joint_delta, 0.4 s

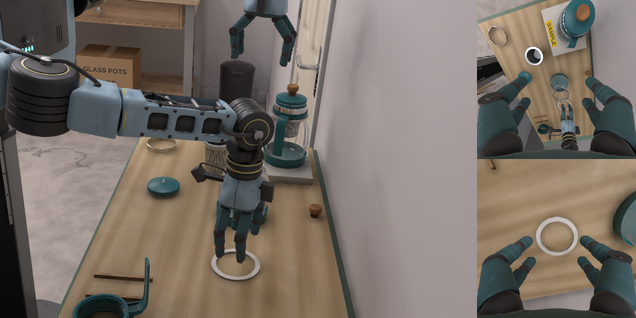R joints 81 17 -93 55 85 -80 -52, 593 -128 922, 0 0 -100, 0 100 0, 68, tips 19 -42 131, 19 42 131, -19 42 131, -19 -42 131. L joints 117 31 -103 78 -68 96 47, 529 161 1173, 0 0 -100, 100 3 0, 85, tips 19 50 131, 19 -50 131, -19 -50 131, -19 51 131. Torso joints 756. Base. Camera 791 -871 1474, -24 86 -46, 95 31 7

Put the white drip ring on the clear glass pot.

R457468496440483540477501t500500500i500500500m500500500r500500500 L500500500501500500500501t500501499i500500500m500500500r500500500 B500500500
